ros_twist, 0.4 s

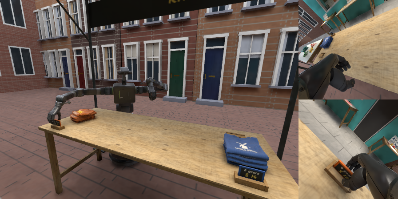R 567 -650 64, 2 1 -100, 91 -41 1, 36, tips 15 21 125, 21 72 125, 4 72 126, -12 73 121, -28 75 109. L 461 271 212, 0 0 -100, -100 -6 0, 37, tips 15 -21 124, 21 -72 125, 4 -73 125, -13 -73 122, -27 -75 110. Base. Camera 1907 -73 545, -95 21 -22, 22 98 0

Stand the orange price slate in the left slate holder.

right_twist: {linear: {x: 0.000, y: -0.001, z: 0.029}, angular: {x: 0.00, y: 0.00, z: 0.00}}
right_gripper: {position: 0.036}
right_thumb: {thumb_x: 0.000, thumb_y: 0.000, thumb_z: 0.000}
right_index: {index_x: 0.000, index_y: 0.000, index_z: 0.000}
right_middle: {middle_x: 0.000, middle_y: 0.000, middle_z: 0.000}
right_ring: {ring_x: 0.000, ring_y: 0.000, ring_z: 0.000}
right_little: {little_x: 0.000, little_y: 0.000, little_z: 0.000}
left_twist: {linear: {x: 0.000, y: 0.000, z: 0.000}, angular: {x: 0.00, y: 0.00, z: 0.00}}
left_gripper: {position: 0.037}
left_thumb: {thumb_x: 0.000, thumb_y: 0.000, thumb_z: 0.000}
left_index: {index_x: 0.000, index_y: 0.000, index_z: 0.000}
left_middle: {middle_x: 0.000, middle_y: 0.000, middle_z: 0.000}
left_ring: {ring_x: 0.000, ring_y: 0.000, ring_z: 0.000}
left_little: {little_x: 0.000, little_y: 0.000, little_z: 0.000}
cmd_vel: {linear: {x: 0.000, y: 0.000}, angular: {z: 0.000}}
